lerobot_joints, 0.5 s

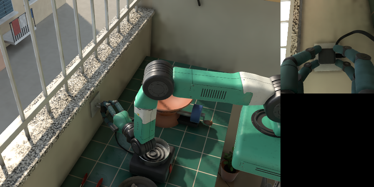R joints -14 79 100 -133 90 1, 690 -27 159, 84 -54 0, 1 2 -100, 23, tips 19 -19 145, 18 20 145, -18 24 146, -18 -25 146. Torso joints 931. Camera 216 909 1073, 26 -74 -62, -94 -34 2
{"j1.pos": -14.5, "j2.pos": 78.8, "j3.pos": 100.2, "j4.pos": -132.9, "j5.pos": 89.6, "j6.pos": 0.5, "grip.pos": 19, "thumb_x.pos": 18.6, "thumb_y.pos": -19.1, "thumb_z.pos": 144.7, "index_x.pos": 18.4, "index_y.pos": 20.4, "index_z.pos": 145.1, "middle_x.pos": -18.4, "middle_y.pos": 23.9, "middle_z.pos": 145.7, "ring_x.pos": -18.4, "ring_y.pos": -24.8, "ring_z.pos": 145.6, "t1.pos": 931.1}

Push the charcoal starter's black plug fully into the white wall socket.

{"j1.pos": -14.0, "j2.pos": 79.2, "j3.pos": 97.5, "j4.pos": -133.4, "j5.pos": 87.9, "j6.pos": -1.3, "grip.pos": 7, "thumb_x.pos": 18.5, "thumb_y.pos": 15.1, "thumb_z.pos": 124.3, "index_x.pos": 18.4, "index_y.pos": -28.7, "index_z.pos": 109.1, "middle_x.pos": -18.4, "middle_y.pos": -27.2, "middle_z.pos": 110.7, "ring_x.pos": -18.4, "ring_y.pos": 27.1, "ring_z.pos": 110.7, "t1.pos": 931.2}
